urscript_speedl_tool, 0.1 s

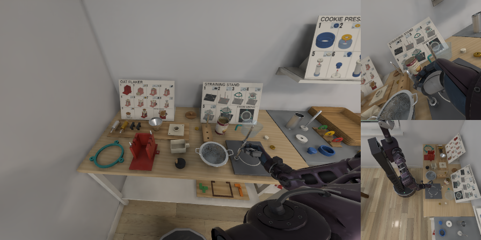R 314 508 351, -80 34 50, 55 6 83, 5, tips 15 32 104, 20 49 105, 5 49 104, -8 33 49, -18 34 44. Base. Head -23 42. Camera 1439, 0 67 74, 100 0 0

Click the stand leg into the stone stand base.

speedl(in_tool([-0.010, 0.004, -0.001, 0.00, 0.00, 0.00]), a=5)
rq_move(255)
set_thumb([0.000, 0.000, 0.000])
set_index([0.000, 0.000, 0.000])
set_middle([0.000, 0.000, 0.000])
set_ring([0.000, 0.000, 0.000])
set_little([0.000, 0.000, 0.000])
set_base([0.000, 0.000, 0.00])
set_head([0.00, 0.00])
